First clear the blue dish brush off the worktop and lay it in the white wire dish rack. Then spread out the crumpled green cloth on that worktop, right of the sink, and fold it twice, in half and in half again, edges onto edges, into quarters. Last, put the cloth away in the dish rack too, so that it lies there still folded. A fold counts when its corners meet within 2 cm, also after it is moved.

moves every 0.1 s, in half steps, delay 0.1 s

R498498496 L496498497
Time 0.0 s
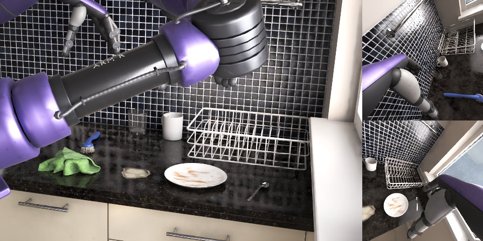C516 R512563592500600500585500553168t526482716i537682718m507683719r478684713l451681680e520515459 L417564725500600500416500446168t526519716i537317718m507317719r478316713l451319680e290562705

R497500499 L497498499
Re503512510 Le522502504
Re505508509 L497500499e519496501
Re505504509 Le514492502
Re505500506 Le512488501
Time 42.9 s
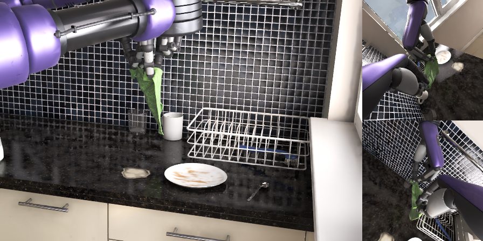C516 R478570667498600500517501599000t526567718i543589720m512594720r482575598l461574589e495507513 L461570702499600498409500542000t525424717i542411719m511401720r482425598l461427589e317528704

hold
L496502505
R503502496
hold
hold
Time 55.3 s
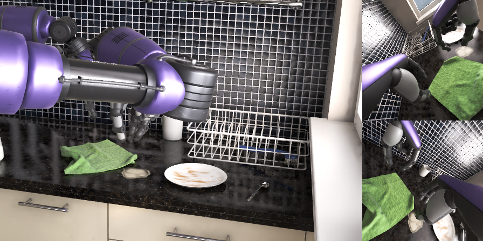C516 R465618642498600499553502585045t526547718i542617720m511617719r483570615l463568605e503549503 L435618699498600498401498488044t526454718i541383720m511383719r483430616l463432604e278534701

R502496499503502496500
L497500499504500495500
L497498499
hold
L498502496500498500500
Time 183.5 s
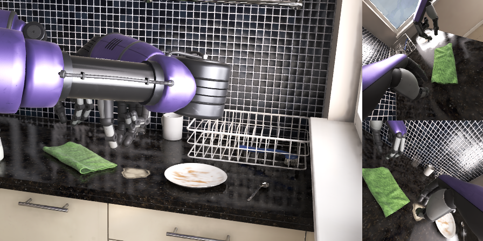C516 R456621628501600501542498591024t526556717i541607719m511607719r483570616l462569604e510545494 L401625700500600501405499530024t526443718i542393720m511392719r483430616l463432605e251531691

L497498499500500500500
hold
hold
L505502479500508500500t500504500i500496500m500496500
L513504455500516500500t500512500i500488500m500488500
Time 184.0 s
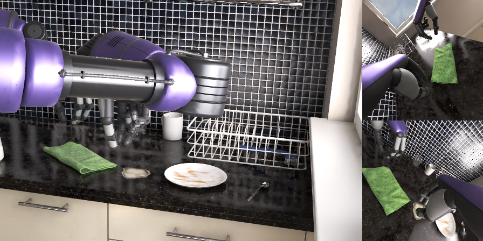C516 R456621628500600500542500591024t526556717i541607719m511607719r483570616l462569604e509545495 L401625699500600500405500532025t526444718i542392719m511392719r483430616l463432605e252531691

L521508433500524500500t500517500i500483500m500483500
L525508419500530500500
L524510413500532500500i500493500
L527510414500532500500
L525510419498534501500
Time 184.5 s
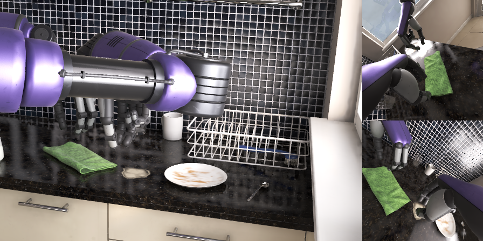C516 R456621628500600500542500591024t526556717i541607719m511607719r483570616l462569604e509545495 L408628678500600501418499557059t526461718i542375720m511375719r483430616l463432605e262536695

L527512423497534499500
L529518426497528499500e590532525
L532524431497522499500
L529526448497518499500
L520530465497512499500
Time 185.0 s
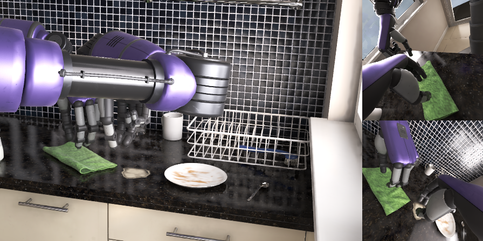C516 R456621628500600500542500591024t526556717i541607719m511607719r483570616l462569604e509545495 L416633660499600501435499576059t526461718i542375720m511375719r483430616l463432605e279542700

L511532483497506499500
L503530492
L498528496
L496526497
L497514499
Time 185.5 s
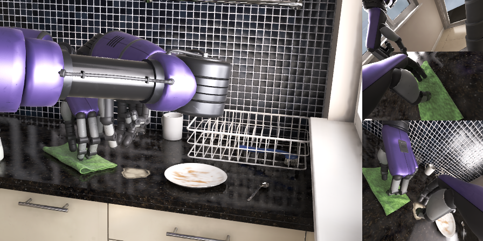C516 R456621628500600500542500591024t526556717i541607719m511607719r483570616l462569604e509545495 L418642657499600500437500578059t526461718i542375719m511375719r483430616l463432605e283546701

hold
hold
Lt501501500i500499500
L498502501t501493500i500504500m500503501
Li500505500m500504501
Lm500504500
